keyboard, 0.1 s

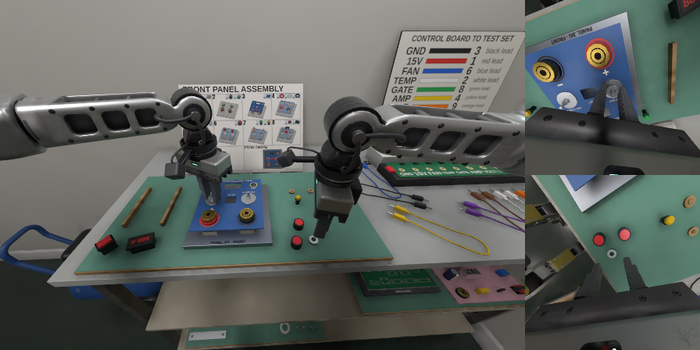R 118 297 230, 0 100 0, 22 0 97, 39. L -125 301 316, 0 100 0, -90 0 44, 20. Base. Camera 377, 0 60 80, 100 0 0

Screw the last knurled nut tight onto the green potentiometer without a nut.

L> e2 x10
